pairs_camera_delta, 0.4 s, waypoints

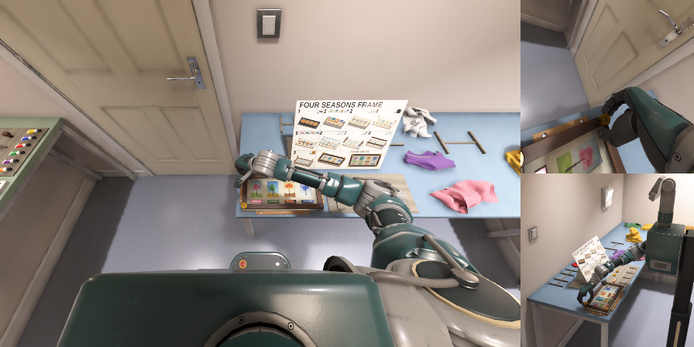R -63 3 745, 0 47 88, -67 -65 35, 28, tips 14 26 124, 23 68 125, 7 69 125, -10 41 64, -22 39 58. Base. Head 0 62. Camera 1495, 0 -47 -88

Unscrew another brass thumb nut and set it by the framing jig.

position x=-2 y=-2 z=+1 rotation rx=+0.3 ry=+23.1 rz=+43.4 grip=+1 thumb thumb_x=+0 thumb_y=-1 thumb_z=+0 index index_x=+0 index_y=+1 index_z=+0 middle middle_x=+0 middle_y=-1 middle_z=+0 ring ring_x=+0 ring_y=-1 ring_z=+1 little little_x=+1 little_y=+0 little_z=+1 | base forward=+0 left=+0 turn_left=+0.0
